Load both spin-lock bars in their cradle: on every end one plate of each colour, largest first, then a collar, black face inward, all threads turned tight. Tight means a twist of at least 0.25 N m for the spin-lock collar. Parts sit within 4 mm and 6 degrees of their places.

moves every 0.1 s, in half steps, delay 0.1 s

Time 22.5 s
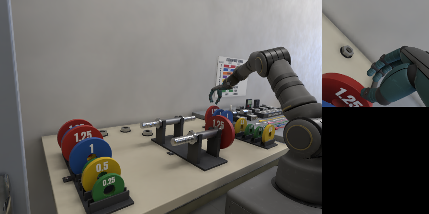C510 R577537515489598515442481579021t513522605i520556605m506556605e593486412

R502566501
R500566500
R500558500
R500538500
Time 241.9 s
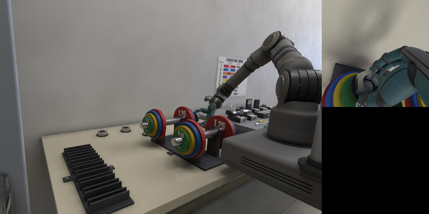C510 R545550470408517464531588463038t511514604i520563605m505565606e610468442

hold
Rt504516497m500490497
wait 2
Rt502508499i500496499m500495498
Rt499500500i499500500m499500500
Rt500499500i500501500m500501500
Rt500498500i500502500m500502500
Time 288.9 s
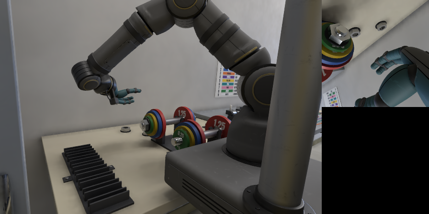C510 R477520421581500559451556567055t512505604i520573605m506573605e516458368

B500470500
B500463500
B500467499
B500481499
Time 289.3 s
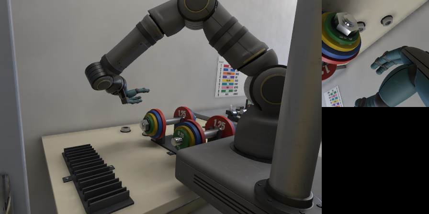C510 R488520428581500559451556567055t512505604i520573605m506573605e527458376

hold
hold
hold
hold
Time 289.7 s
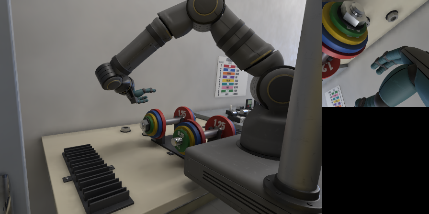C510 R489520429581500559451556567055t512505604i520573605m506573605e527458377

hold
hold
R505480511485496514500t501501500i500499500
R509460521469494529500m500499500
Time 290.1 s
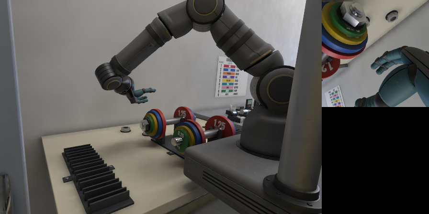C510 R490520430581500559451556567055t512505604i520573605m506573605e528458377

R515448530456490545500
R518452537449490550500
R516464543448488551500
R513480551448488551500
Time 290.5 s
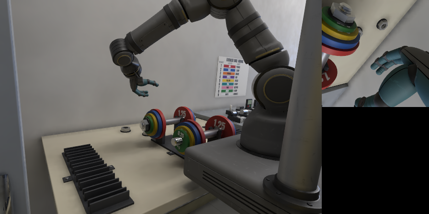C510 R491514434574532559435557551053t513506604i520572605m506572605e542448378

R510506559447488553500
R506532563447490553500
R503556568447490553500
R499576570448490551500
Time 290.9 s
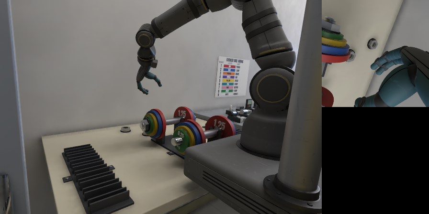C510 R492516445550574544413543525053t513506604i520572605m506572605e555443382

R495600575451490551500
R494624577455490546500
R491638577458490544500
R490640572461492541500
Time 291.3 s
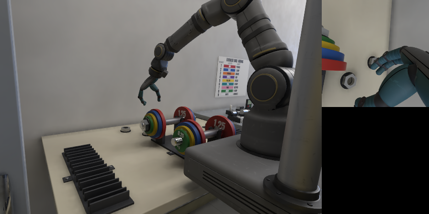C510 R490535457523595521403521510053t513506604i520572605m506572605e556452402

R491624560466494537500
R495600545472494529500
R497562525
R499530509491498509500
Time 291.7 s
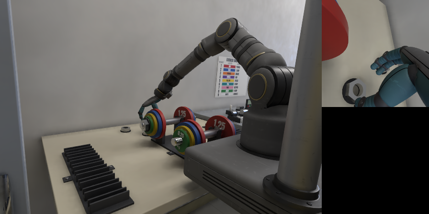C510 R488554466504600503400504504053t513506604i520572605m506572605e560467418

hold
hold
hold
hold
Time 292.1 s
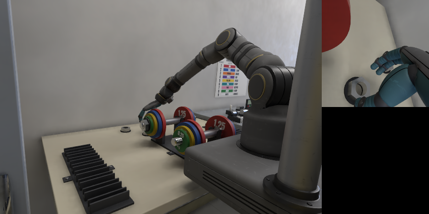C510 R488558468500600500400500503053t513506604i520572605m506572605e561471421

R500500500
R497512505500496500500
R491534513500494500500
R490554517500492500500
R492562511
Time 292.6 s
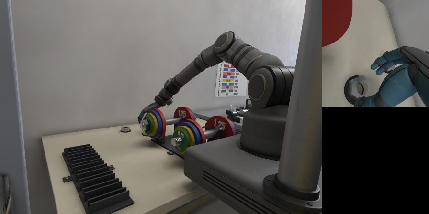C510 R487563469500600500400500500053t513506604i520572605m506572605e559476424

R497550505
R499528502
hold
hold
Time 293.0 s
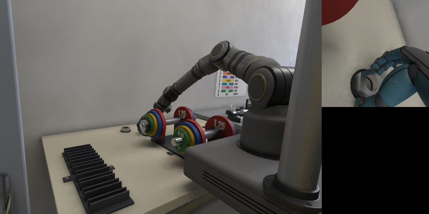C510 R486570470500600500400500499053t513506604i520572605m506572605e558481426

Rt500506500i500496500m500495500
hold
Rt500506500i500496500m500495500
Rt500505500i500495500m500495500
Rt500504500i500495500m500495500
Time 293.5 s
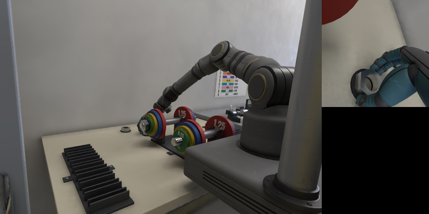C510 R486570470500600500400500499043t513512604i520568606m506567605e558481426

Rt500499500i500495500m500495500
Ri500494500m499500500
Rt499500500i500499500m500499500
Rt500508499i500498499m500498499
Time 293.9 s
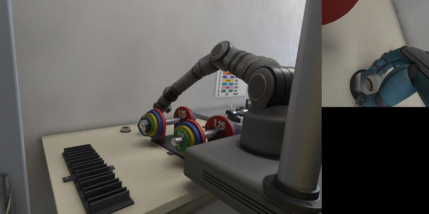C510 R486570470500600500400500499041t513511604i520563606m505565605e558481426

Rt501515499i499496499m500494499
Rt501519497i499493498m500492498
Rt501517497i499493499
Rt501517497i499490499m500491498
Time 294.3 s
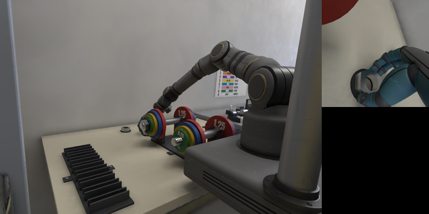C510 R486570470500600500400500499036t513514604i520563605m506563605e558481426

hold
Ri499490498
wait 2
R505474494
R507446487501498498500
R501414474503494485500
R491396461506486467500
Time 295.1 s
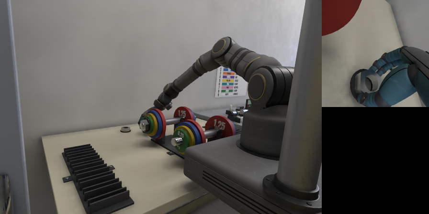C510 R487562468502600501400502498036t513514604i520563605m506563605e559474423

R479382448508480451500
R473378439511476444500
R478390425513474438500
R486408413512472435500
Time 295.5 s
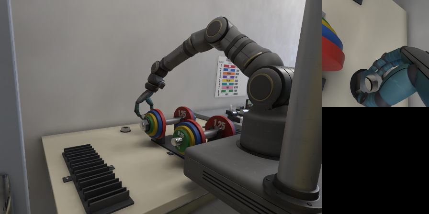C510 R484542458533594509407534485036t513514604i520563605m506563605e546463410

R496432403512472435500
R503452396512474435500
R510472387512472435500
R516486378512472435500
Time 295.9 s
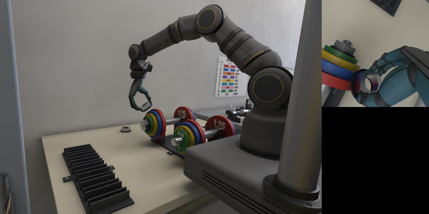C510 R484532442561576522427565476036t513514604i520563605m506563605e539460401

R521500375512472435500
R528512372513474438500
R534528367512476442500
R541542364510478448500
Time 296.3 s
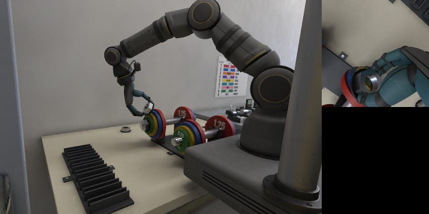C510 R489531420580546539462588473036t513514604i520563605m506563605e531460390

R546556363508480451500
R548566367508482454500
R549570370507482456500
R549568380506482460500
